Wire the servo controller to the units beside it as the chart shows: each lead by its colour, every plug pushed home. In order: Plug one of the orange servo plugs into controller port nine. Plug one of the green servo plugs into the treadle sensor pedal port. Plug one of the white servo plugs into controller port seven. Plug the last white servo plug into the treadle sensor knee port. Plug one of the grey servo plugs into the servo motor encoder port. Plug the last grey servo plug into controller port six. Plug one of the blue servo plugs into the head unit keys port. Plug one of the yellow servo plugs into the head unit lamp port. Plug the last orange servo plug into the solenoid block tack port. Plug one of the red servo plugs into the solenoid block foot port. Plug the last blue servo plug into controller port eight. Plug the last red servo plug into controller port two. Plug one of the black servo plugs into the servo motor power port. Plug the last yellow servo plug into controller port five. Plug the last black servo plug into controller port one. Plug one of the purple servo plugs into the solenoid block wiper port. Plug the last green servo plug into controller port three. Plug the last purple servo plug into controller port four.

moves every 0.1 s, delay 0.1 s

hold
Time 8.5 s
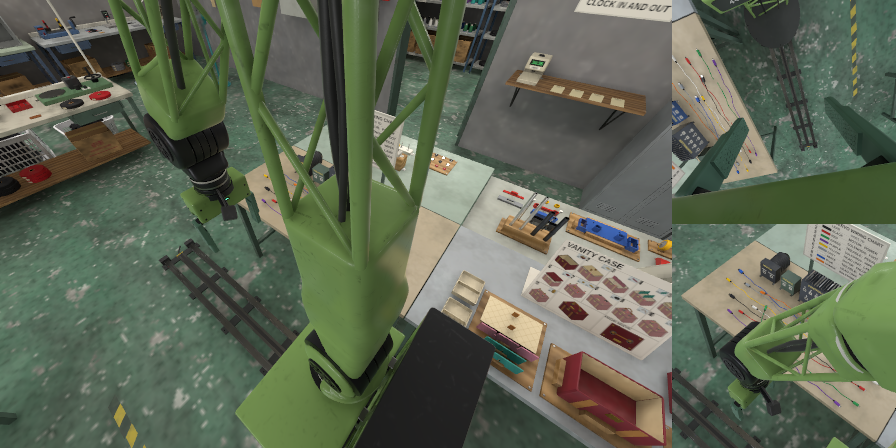C549 R440613340500600500435500424104e496460293

hold
hold
R499499500
hold
R500500500
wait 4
R499501501
R498502502
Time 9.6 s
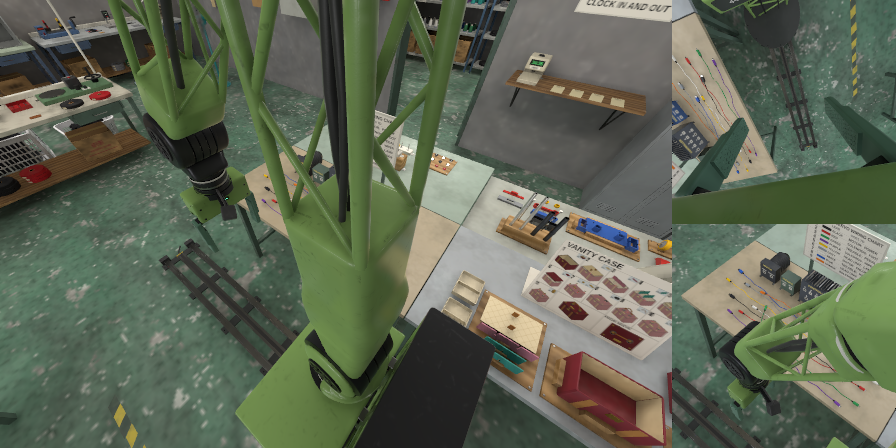C549 R439613340500600500435500424104e496460293

R497502503
R496503503
R495505504500501501500
R493506505501501501500
R492507506501500501500
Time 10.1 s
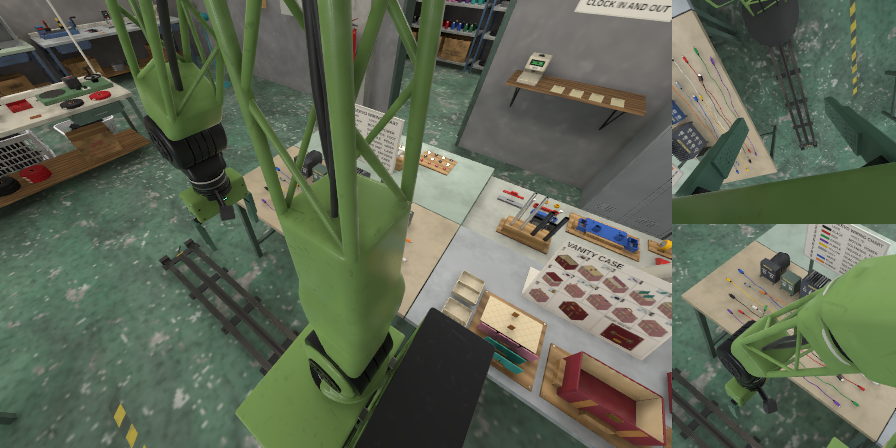C549 R437615342499600500434500425104e493460295

R491508506501500501500
R490509507501501501500
R490509507501501502500
R489510508
R488512509501501502500
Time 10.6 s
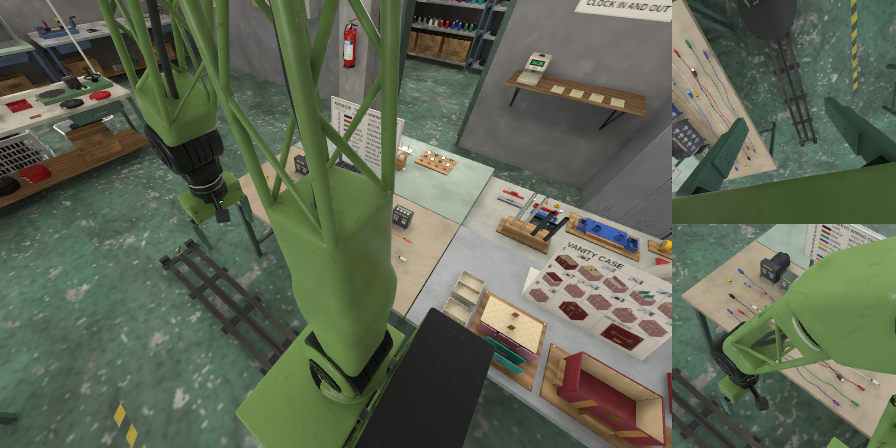C549 R431620346497600502434499425104e484462303

R486514510
R486514510501501502500
R487514510501502502500
R486516511501502502500
R485517512502501502500
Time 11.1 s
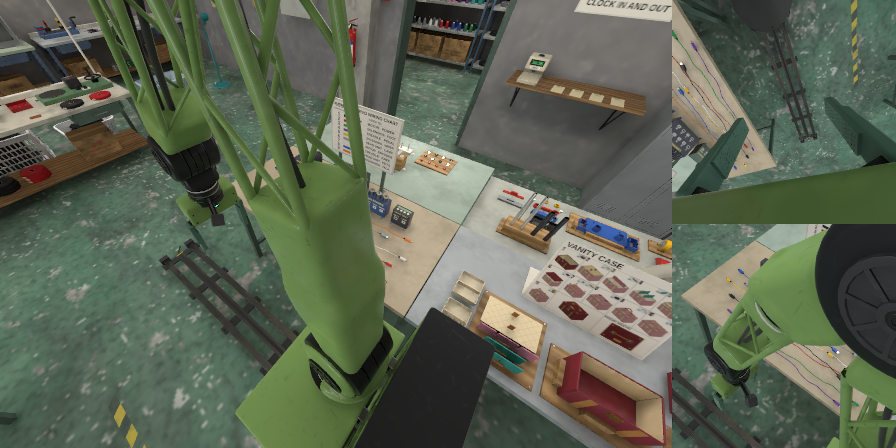C549 R424628352494600504432498427104e472465312

R484518512502501502500
R485518511502502502500
R484520512502502502500
R484521512502501503500
R485522513502501503500
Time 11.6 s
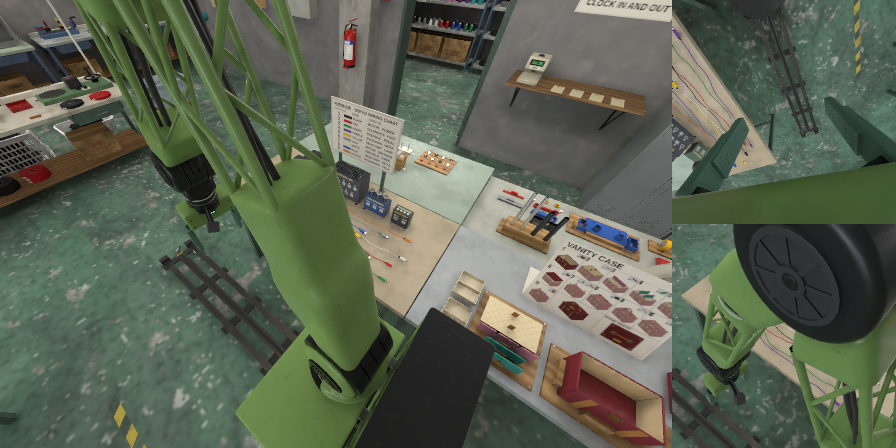C549 R416637358491599507430498429104e461469321

R485522513502502502500
R484523512502502502500
R485524512502502503500
R486524512502502503500
R486524512502501502500
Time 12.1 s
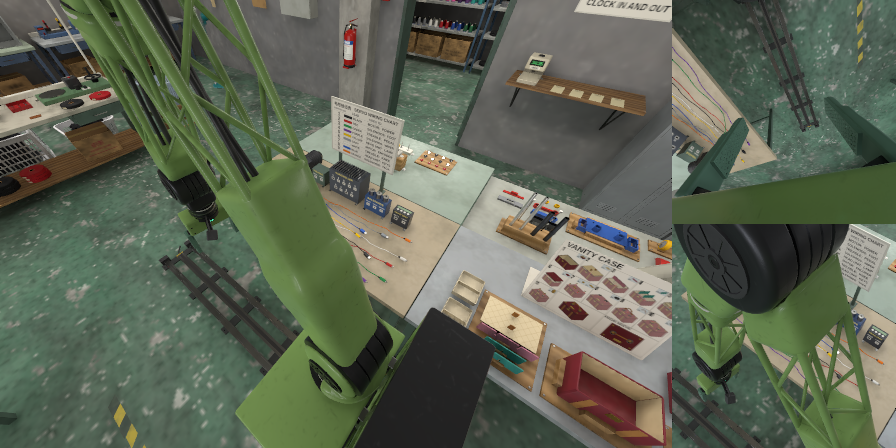C549 R408650364487599511428498431104e446477334

R486525511502501502500
R488526511503502502500
R489526511503502503500
R489526510502502503500
R489526510502502502500
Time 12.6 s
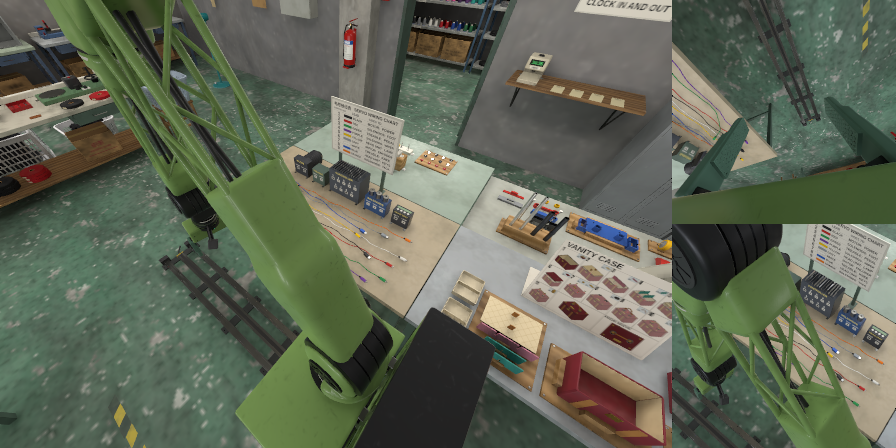C549 R400665371483597515425497434104e428490348

R490526510503502502500
R491526509503501502500
R492526509503502502500
R492525509503502502500
R493525507502501502500
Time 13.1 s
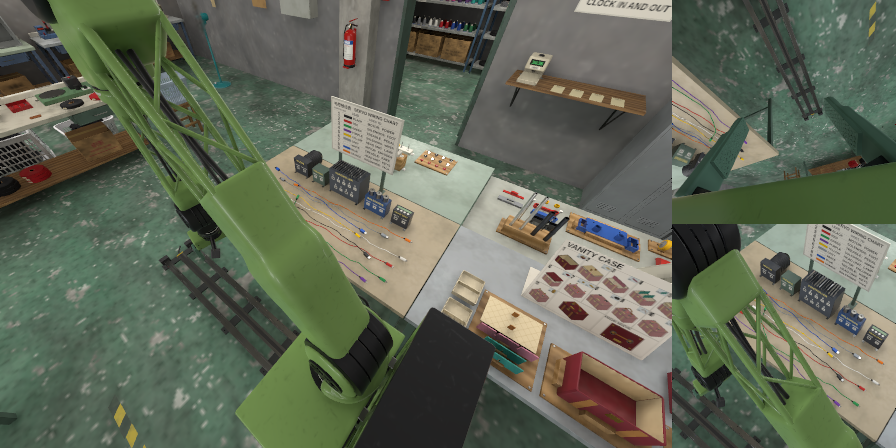C549 R395680376480596521423498436104e414503358

R494525507502501502500
R495524507503502501500
R495523506503502501500
R495522505502501502500
R496522505502501502500
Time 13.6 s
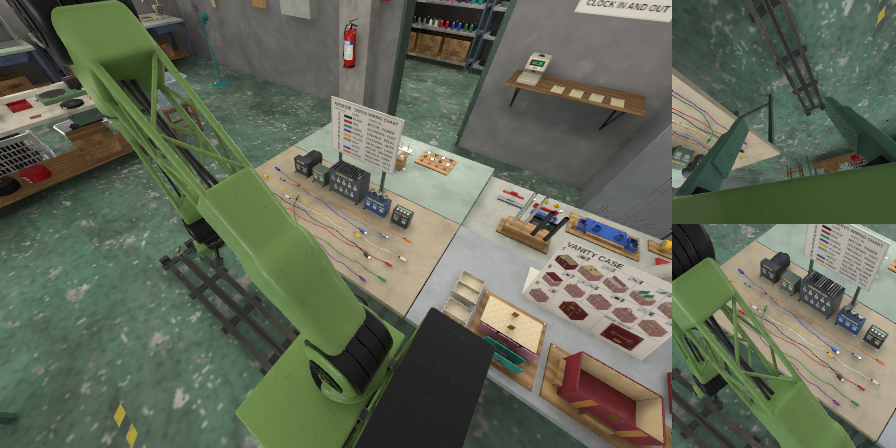C549 R392692380478594525422498438104e403517366

R497521505502501501500
R498520504502501501500
R499519504502501501500
R498518503502501501500
R498517503502501501500
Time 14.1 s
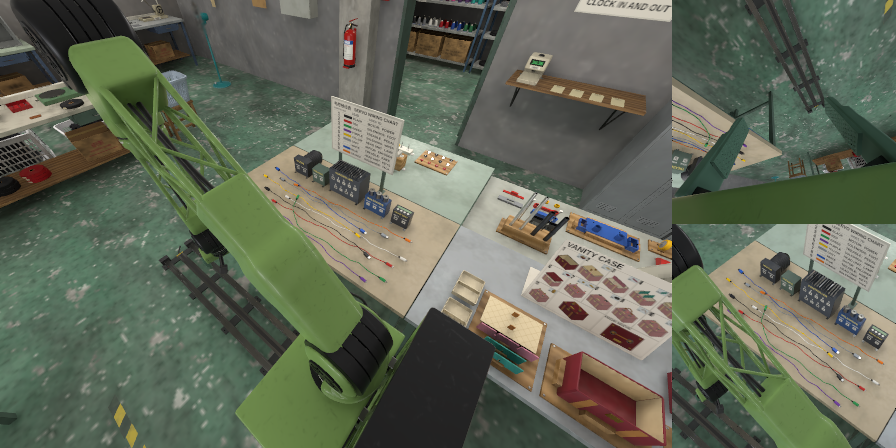C549 R391702382477593529421499439104e396528371

R499516503502501501500
R500514503502500501500
R500513501502500501500
R500511501
R500510501501501501500
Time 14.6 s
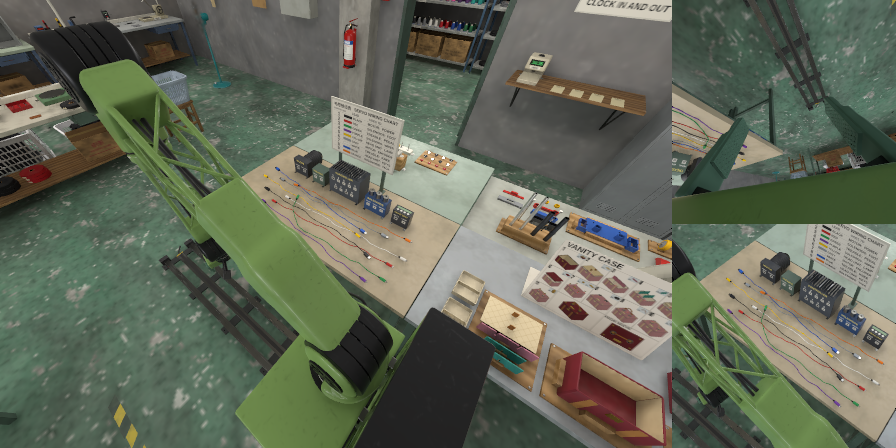C549 R391710383475592532420500440104e390538376

R500509501
R500508501501500500500
R500506501501500500500
R500505501
R500504500
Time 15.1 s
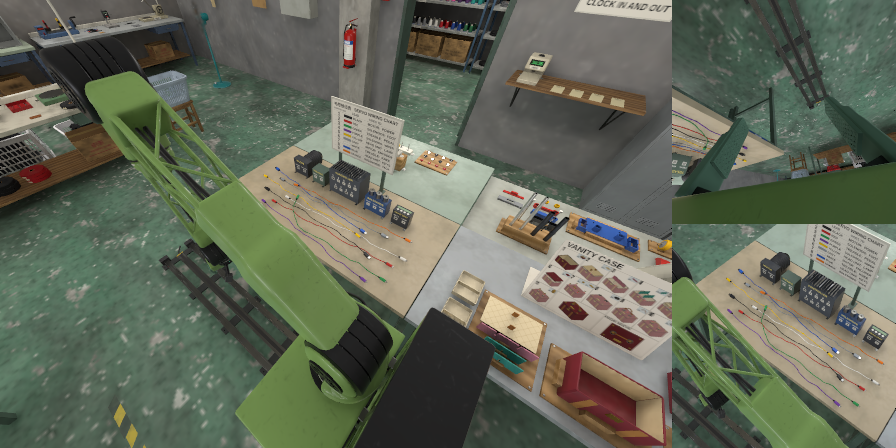C549 R391715384475591533419500441104e387544378

R500502500501500500500
hold
R500500500
hold
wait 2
B502500497
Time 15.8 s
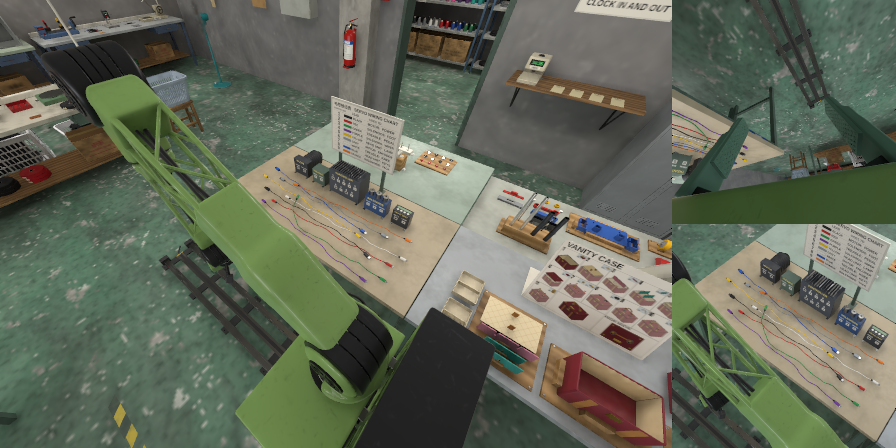C549 R391715384475591534419500441104e386545378

B505500491
B510500483
B516500475
B521500467
B526501459
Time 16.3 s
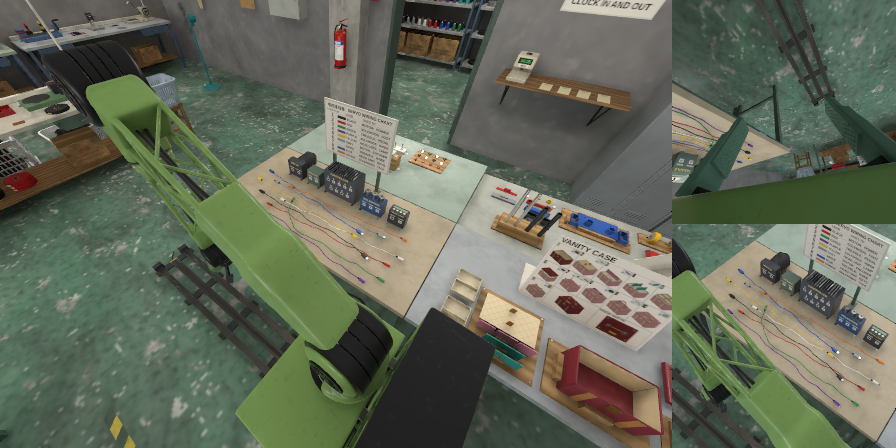C549 R391715384475591534419500441104e386545378

B531503452
B535504446
B540505440
B545508434
B548511430
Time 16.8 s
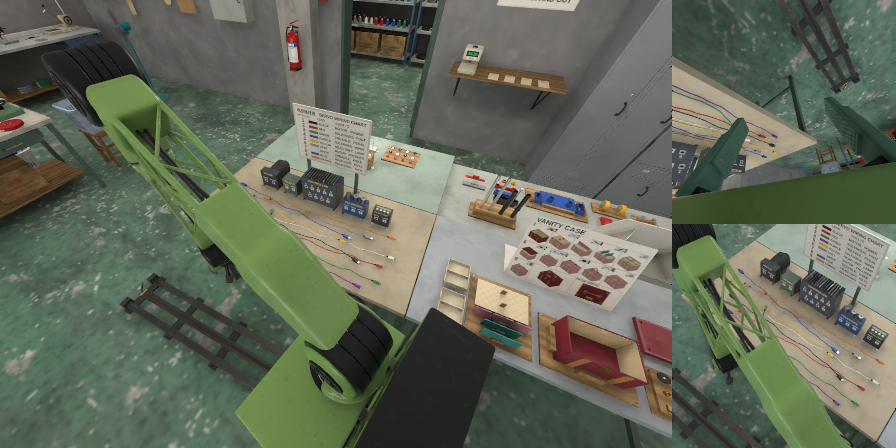C549 R391715384475591534419500441104e386545378

B551515426
B553519422
B555522419
B555526418
B554531417
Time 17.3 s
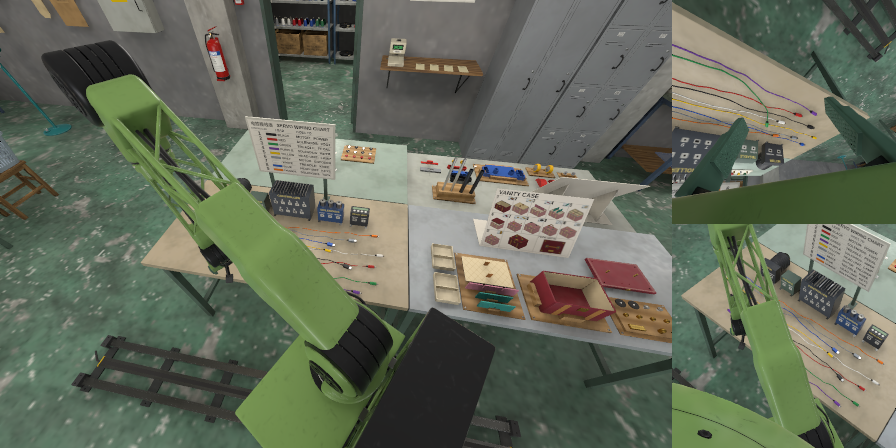C549 R391715384475591534420500441104e387545378

B552534417
B550537418
B546539419
B542540422
B537540425
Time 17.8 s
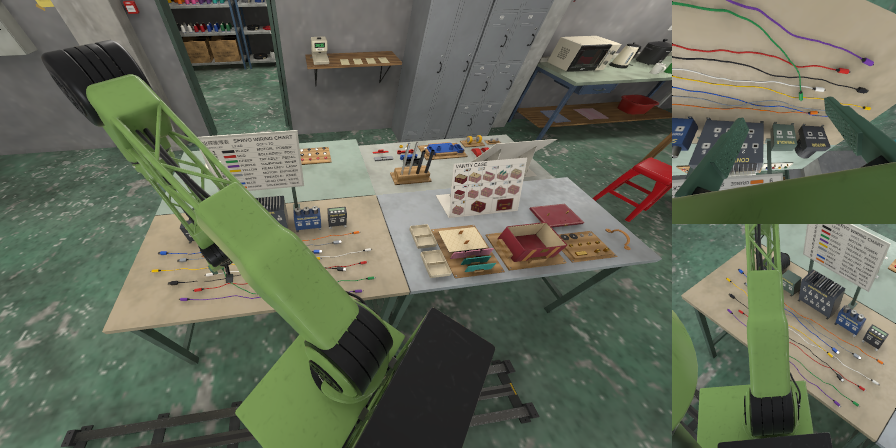C549 R391715384475591534420500441104e386545381

B532540429
B527538433
B523535439
B519532445
B515529451
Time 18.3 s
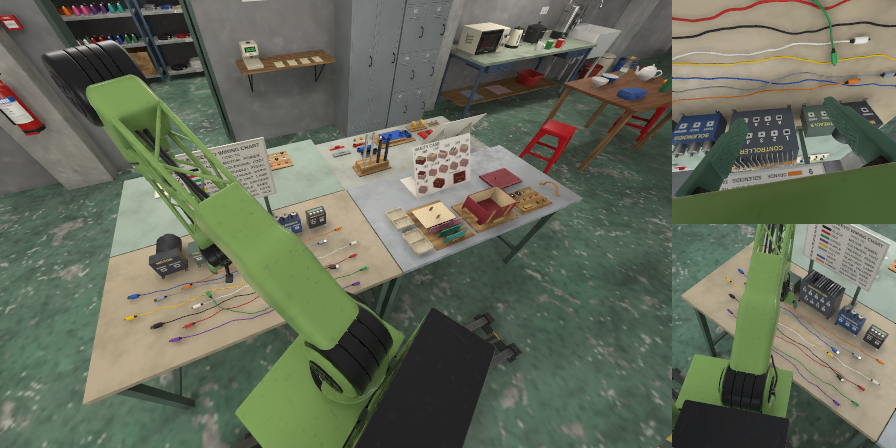C549 R391716384475591534420500441104e387545378

B512525458
B509521465
B506516473
B504511481
B502506489
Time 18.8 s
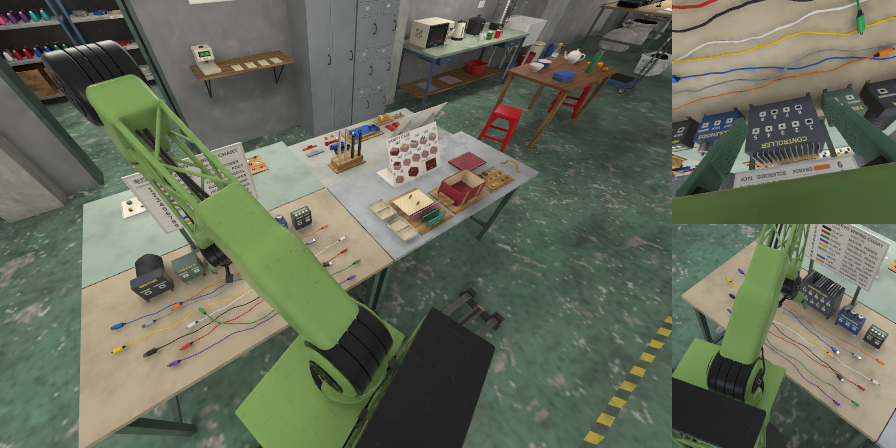C549 R391715384475591534420500441104e387545379

hold
hold
hold
hold
R497502499500498500460
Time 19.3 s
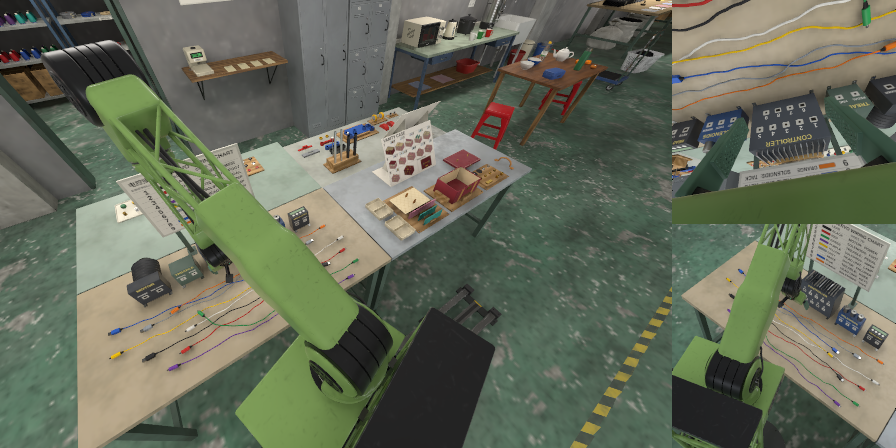C549 R391715384475591534419500441104e386545378

R492504497500494500460
R485508494500489500460
R479511491499485499460
R472515488499480499460
R467517486499476499460
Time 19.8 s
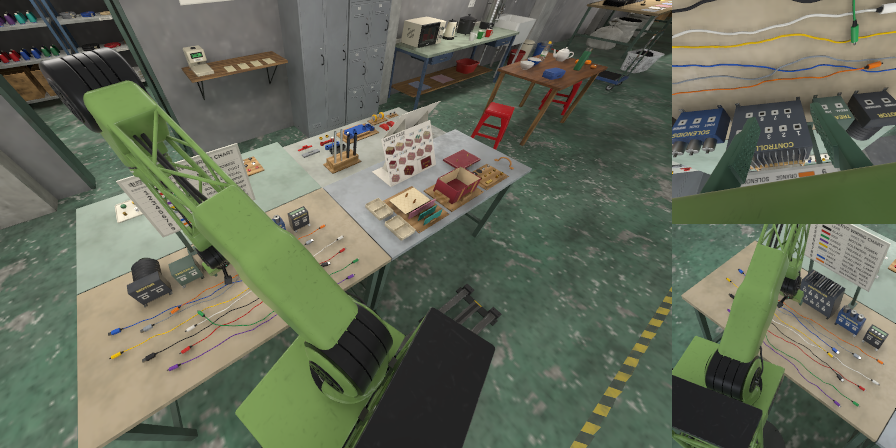C549 R383719380470591528432501427060e384548377

R465519485499474499471
R464518485499474499500
R464519484499473499500
R464519484499473499500
R464519485499473499500
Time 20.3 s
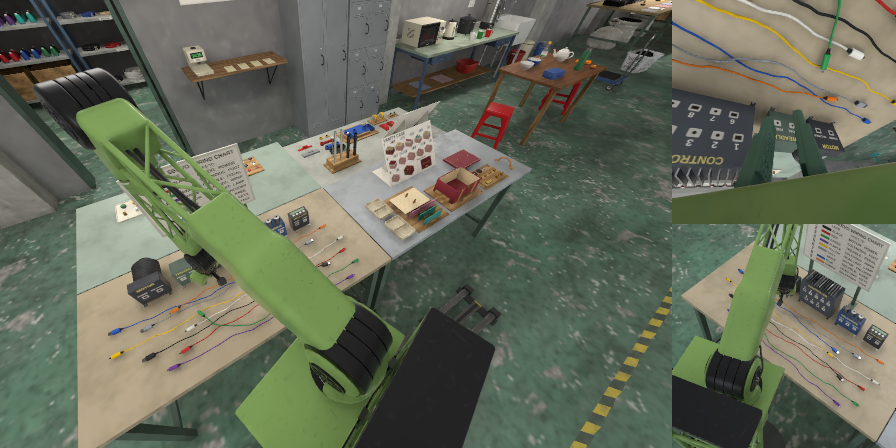C549 R362731371463592508480501402024e375557373

R464519485499474499500
R465518485500474499500
R466518484500473499500
R466519484500474499500
R466518486500475499500
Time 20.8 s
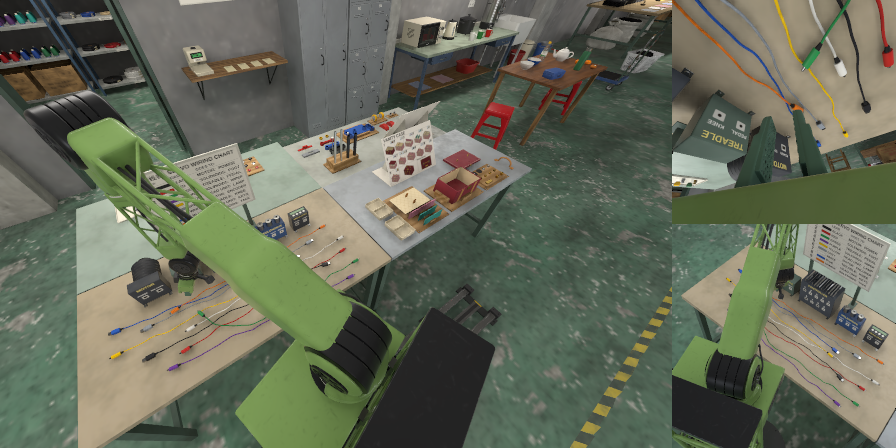C549 R345740363465593491525500403024e369564369

R468516487500476499500
R472515488500478499500
R475516489500481500500
R477520489500483500500
R482521492500487500500
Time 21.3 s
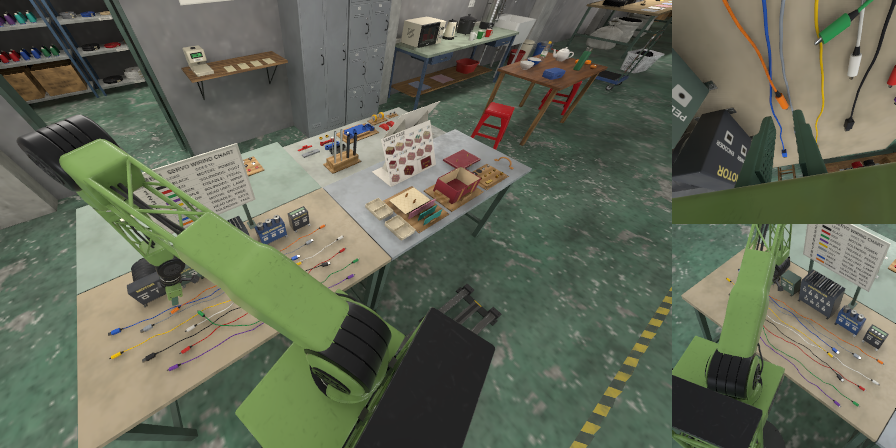C549 R329749357473594479561500421024e361574364

R490518496500492500500
R497512499
hold
hold
hold
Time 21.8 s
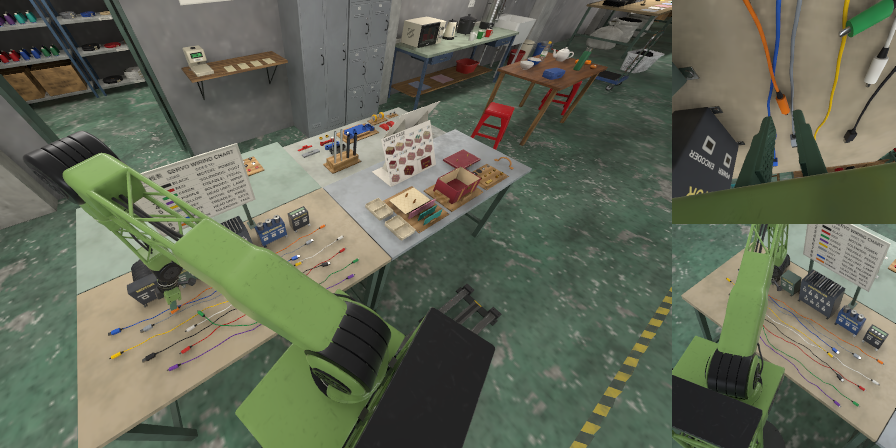C549 R326756355475594476569500428024e357582362

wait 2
R499504499
R499508499500499500500
R498515499500498500500
R498518498500498500500
R498516497
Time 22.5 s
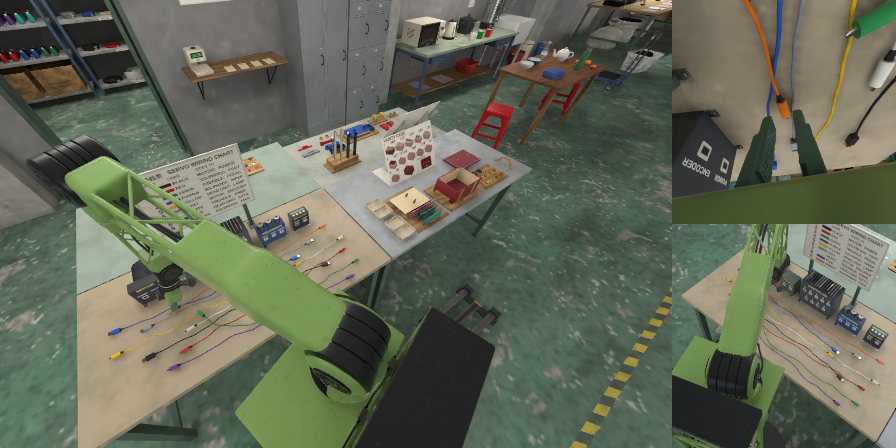C549 R325760355475594476570500429024e356586362

R498511498
R498505499
R499503500
hold
hold
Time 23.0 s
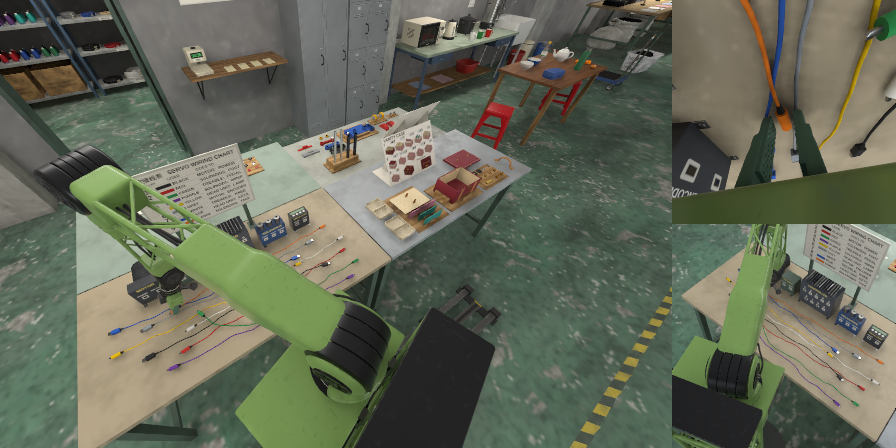C549 R324765354476594476571500429023e354591362

R500501500501500500476
hold
hold
hold
hold
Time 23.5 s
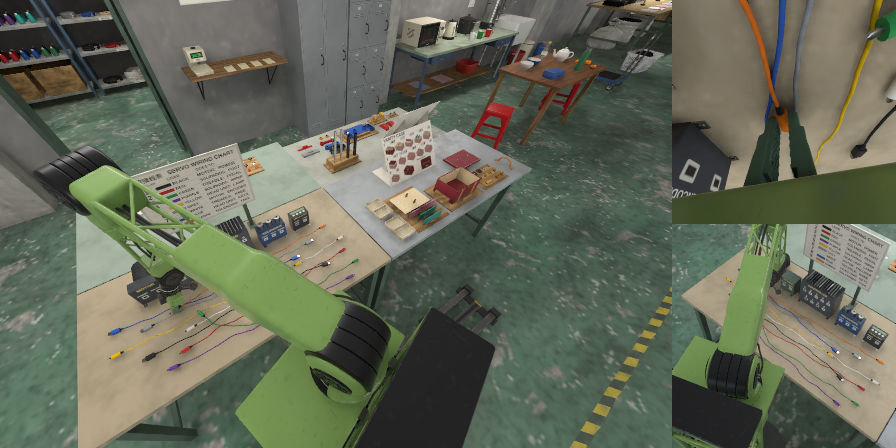C549 R324765354476594476571500429012e354591362

hold
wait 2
R500494500500501500500
R501488501499503500500
R505479505500508500500
R511475510500513500500
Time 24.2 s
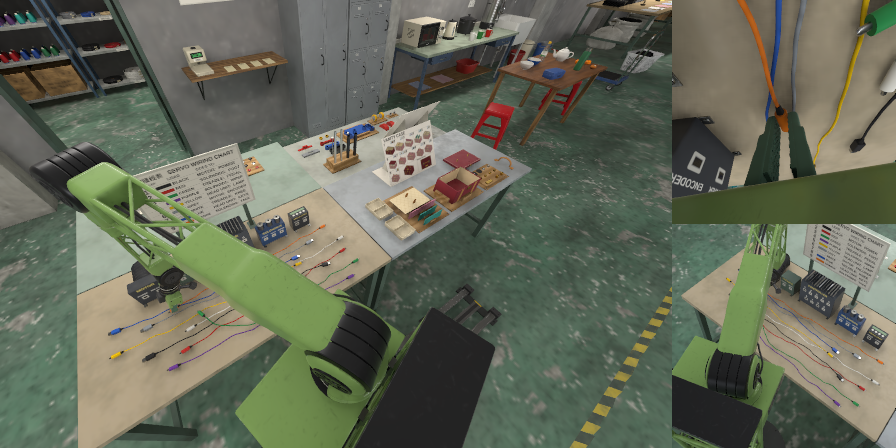C549 R325760355474594478566500425012e356586362

R521480518500517499500
R529490525500520499500
R534497530500523500500
R536497532500525500500
R537497533500525500500
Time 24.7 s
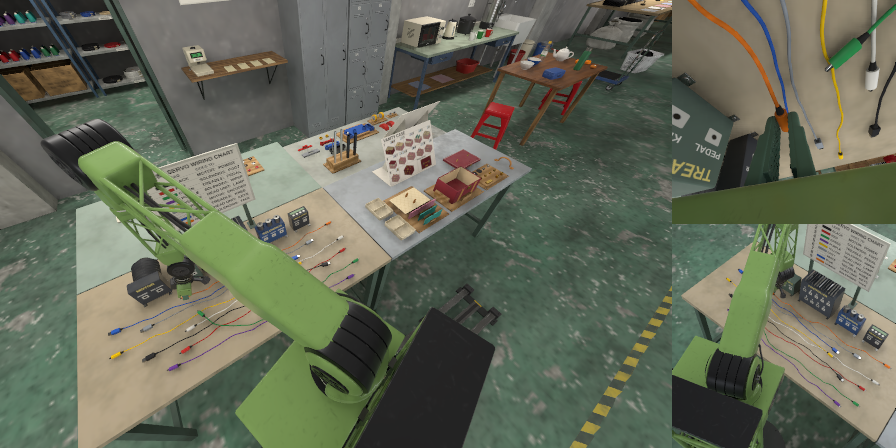C549 R338754367468594487537500407012e362579370

R538498534500525500500
R538499533500526500500
R538498533500526500500
R538498533500525499500
R538498533500525499500
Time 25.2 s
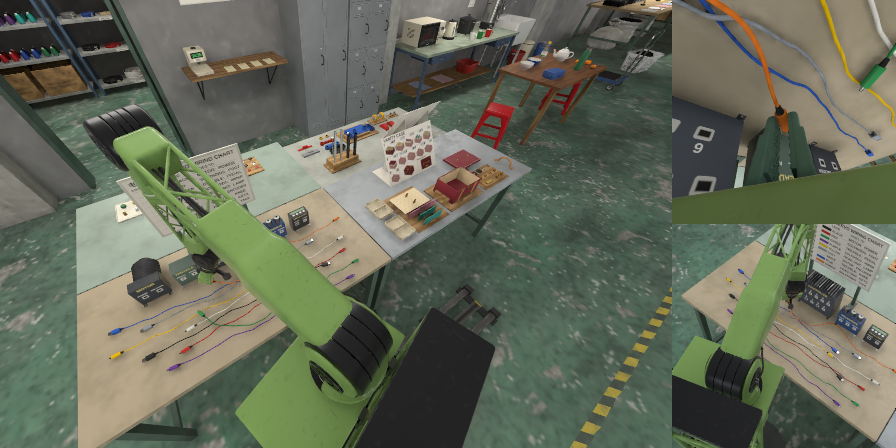C549 R359753385466594503489499401012e374578386

R538498533501525500500
R538498533501525500500
R538498533500526499500
R538498533500526499500
R537499533501525500500
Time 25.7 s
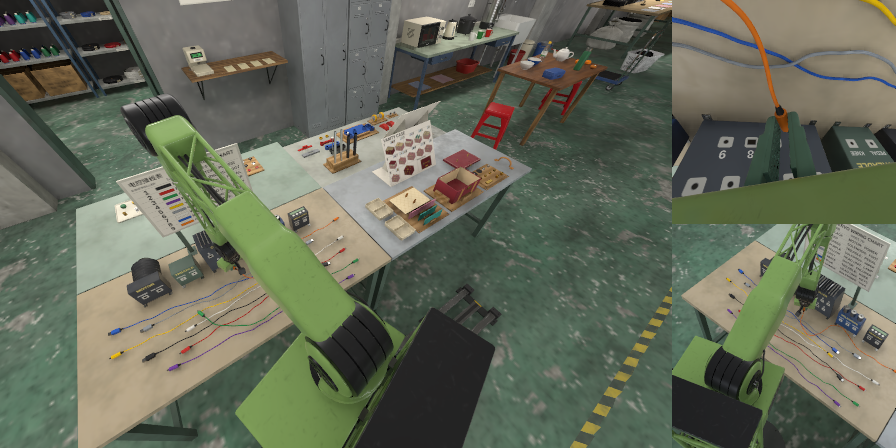C549 R382752405473594520440499420012e389577403

R533501533501524500500
R518506532500520499500
R500512529500514499500
R491511522500508500500
R491505515
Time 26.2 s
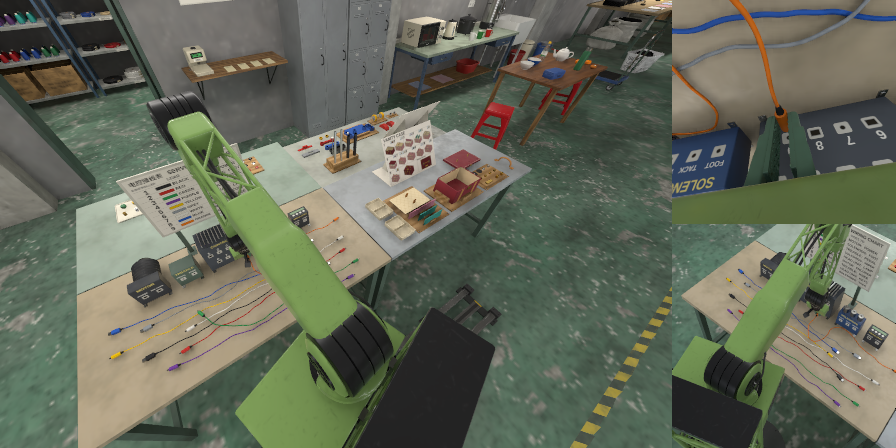C549 R389755420480594527419500442012e396580410

R495500508501501500500
hold
hold
R500499500
hold
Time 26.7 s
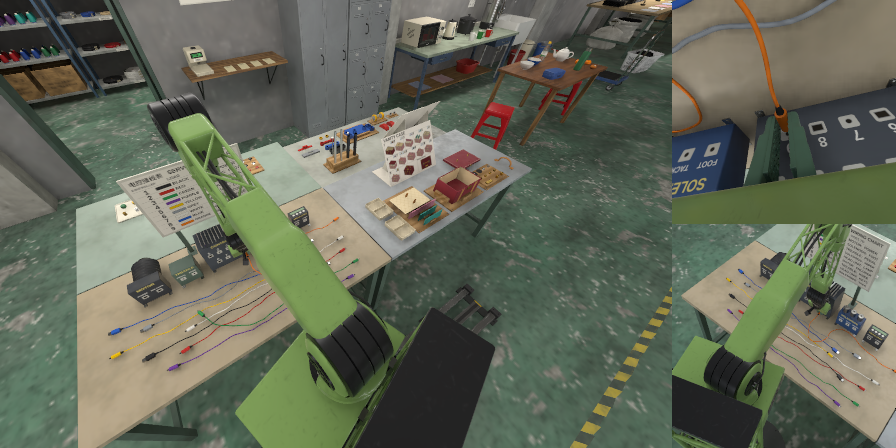C549 R387756423481594528418500443012e395581410

hold
hold
hold
hold
hold
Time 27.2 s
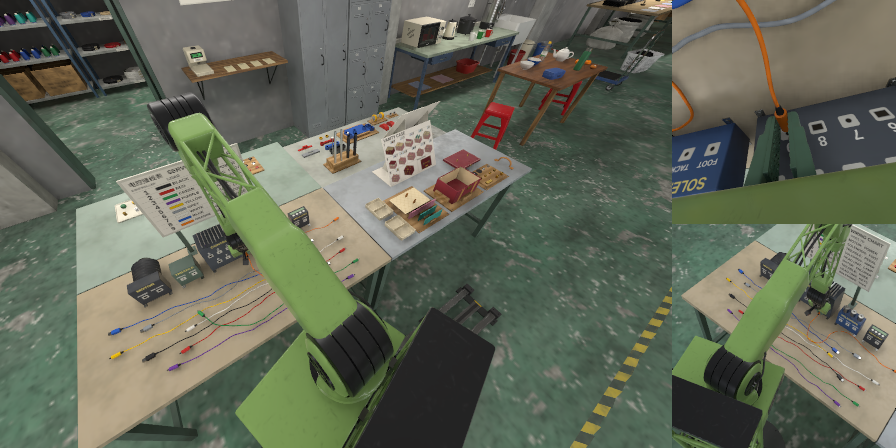C549 R387755423481594528418500443012e395580410

R500501501500500501500
R499501502501500501500
R498501504502500501500
R497500504
R497500504
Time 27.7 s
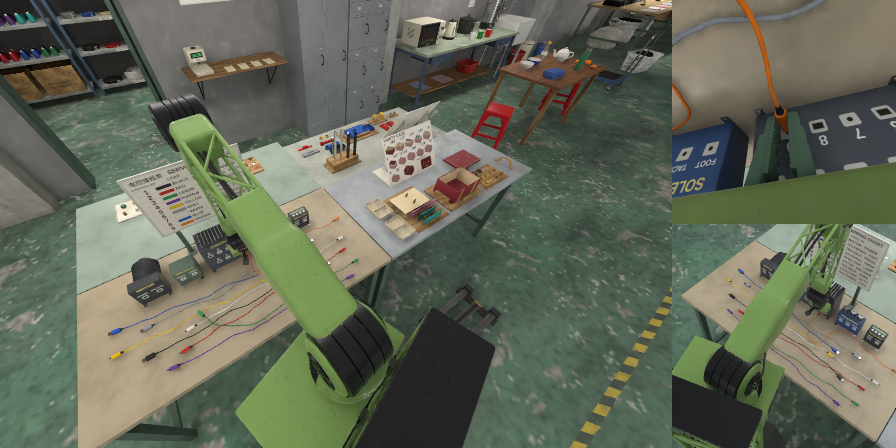C549 R387756424479593530418500443012e395581410

R497500504
R496500504
R496500505
R496500506
R495500507
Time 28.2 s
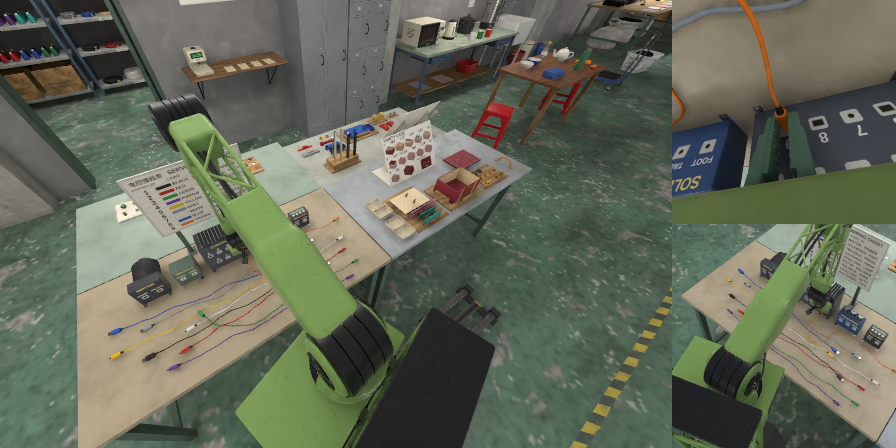C549 R386756425480594529418500443012e395581410

R494501507
R494501507
R495500506
hold
hold
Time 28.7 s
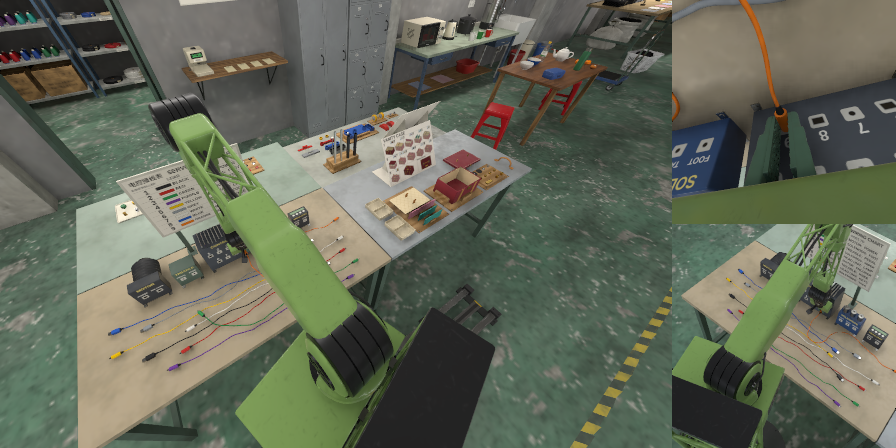C549 R385756426481594529418500443012e395581411

R498500503
R500500500501500502512
R500500499
hold
hold
hold
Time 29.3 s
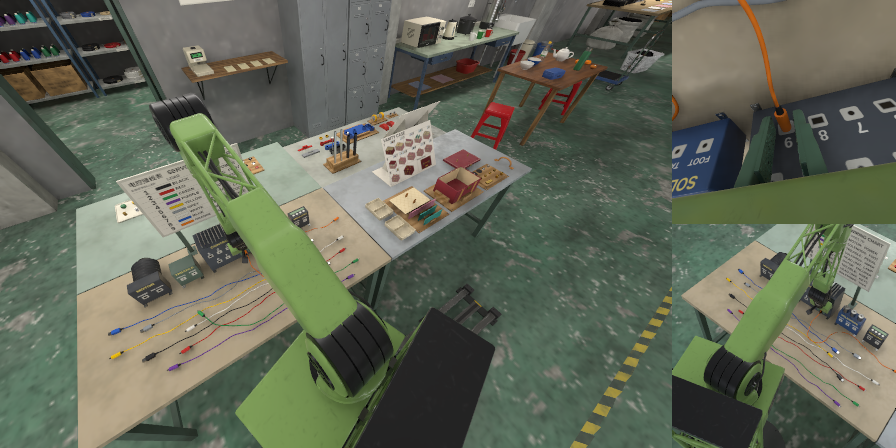C549 R385756426479593529418499443024e396581411

R502495498
R502489495
R501481488500499500500
R498477479500497499500
R490485463500495499500
